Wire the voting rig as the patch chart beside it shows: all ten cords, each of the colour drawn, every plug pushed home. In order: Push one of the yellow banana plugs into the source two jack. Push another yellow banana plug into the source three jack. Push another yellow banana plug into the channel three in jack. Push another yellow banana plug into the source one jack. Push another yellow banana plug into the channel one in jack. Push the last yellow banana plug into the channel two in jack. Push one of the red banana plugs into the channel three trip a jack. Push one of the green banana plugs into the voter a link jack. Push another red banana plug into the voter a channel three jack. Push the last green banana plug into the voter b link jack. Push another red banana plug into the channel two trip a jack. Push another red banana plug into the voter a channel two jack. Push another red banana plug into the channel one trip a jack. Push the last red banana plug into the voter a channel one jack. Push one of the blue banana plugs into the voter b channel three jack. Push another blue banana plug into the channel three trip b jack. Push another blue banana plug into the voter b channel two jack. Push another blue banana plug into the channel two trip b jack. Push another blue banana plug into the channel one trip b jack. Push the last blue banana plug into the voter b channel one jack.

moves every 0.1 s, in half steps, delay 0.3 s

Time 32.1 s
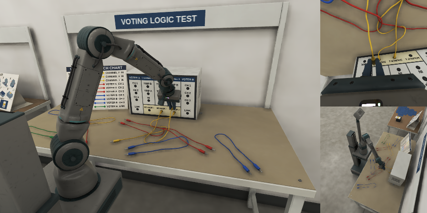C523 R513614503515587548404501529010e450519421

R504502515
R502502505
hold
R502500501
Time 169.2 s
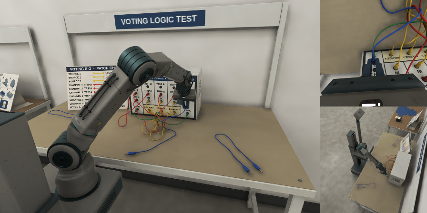C523 R533616506514587548404500527010e482536407

R508498529
R507498526
R506500523
R505502521
R505502521
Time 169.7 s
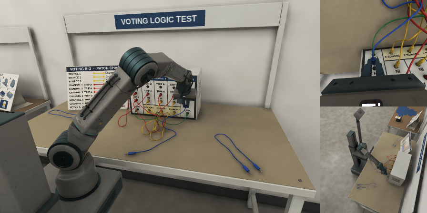C523 R534615510514586549404500528010e483538410

R507500521
R506498523
R507498526
R507498526e512514512
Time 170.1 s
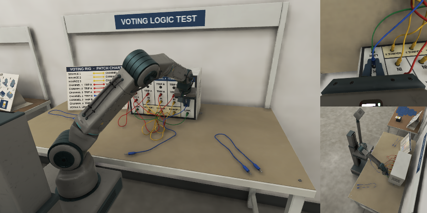C523 R535616514514586548404500528010e485540413

R506498523e513516506
hold
hold
R500498504
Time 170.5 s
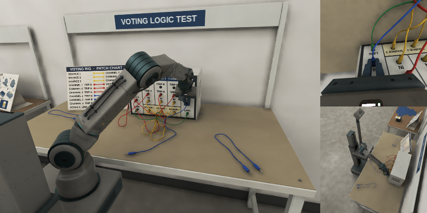C523 R536616516513587547404500528010e486542416

R498498499504500497500
R497498496
R496498494
hold
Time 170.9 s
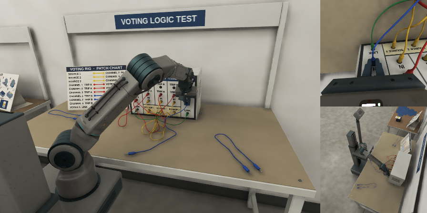C523 R537616517514587548404500528010e486542415

hold
R496498496499498502517
hold
R500498496500500500500
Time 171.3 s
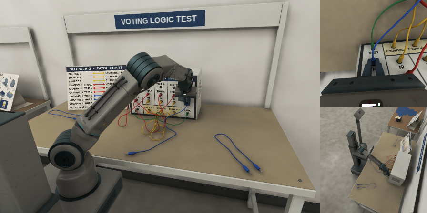C523 R536616517515586549404501528010e486542415

hold
R500496496
R493484483
R486468466500498500500
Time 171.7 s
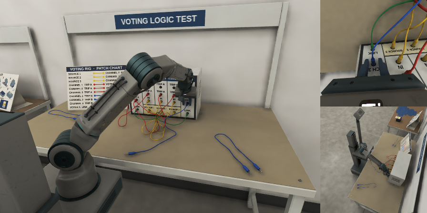C523 R536616516514586549404500528027e486542414

R476458445500490500500
R465456431500480500500
R451470424500464500500
R437484424500450500500
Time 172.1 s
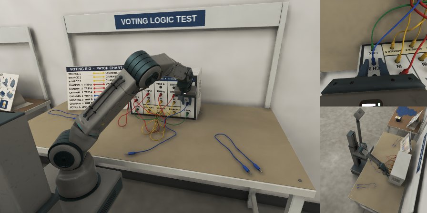C523 R534611512514586549404500527027e483538408

R433500429499440502500
R434506431499438502500
R433508433501436503500e517530430
R432508435502436501500e513530437
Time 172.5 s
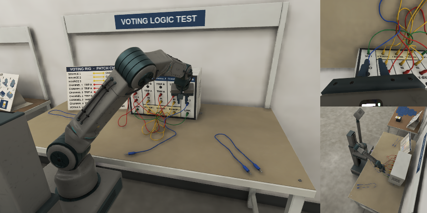C523 R524606497501586551400501501027e483537390

R433510433500438500500e514532445
R433512433500438500500e514536449
R431512432499438502500
R431514432499436502500
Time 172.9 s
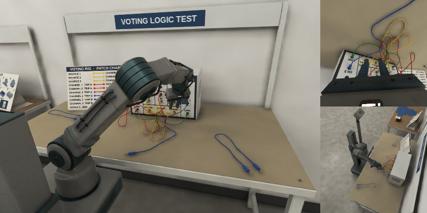C523 R512608484480586546409501459027e485543377

R433516433499436502500
R434518431500436500500
R434520431500438500500
R434522431500438500500
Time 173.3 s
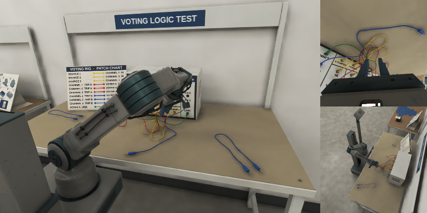C523 R498610470463587534433500425027e488549369

R434524431499438502500
R434524431499438502500
R432526430500438500500
R433530433498440499500
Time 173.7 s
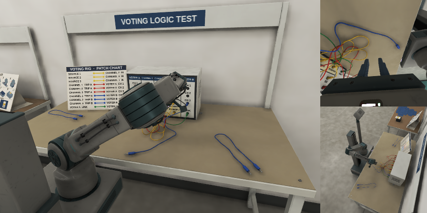C523 R486614456453587515470501405027e489554363

R440538446498452499500
R450542462499468502500
R468534480500484500500
R482520491500494500500
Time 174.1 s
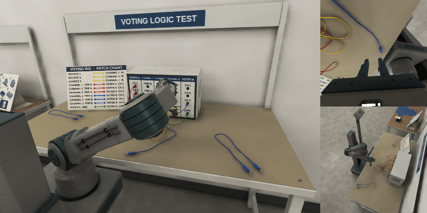C523 R473620443451587494511500401027e490559359

R494508499
R497504501
hold
hold
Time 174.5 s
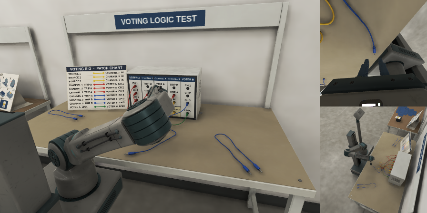C523 R467626439451587489522500402027e491561358

hold
R496514498
R491530496
R488544492
R488548492
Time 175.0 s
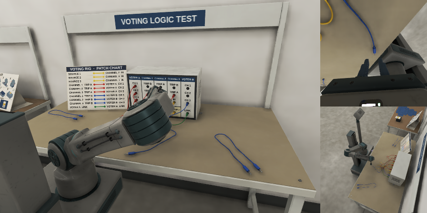C523 R467626439451587489521500402027e491561358

R489546495
R491540496500502500500
R496530498
R498522499
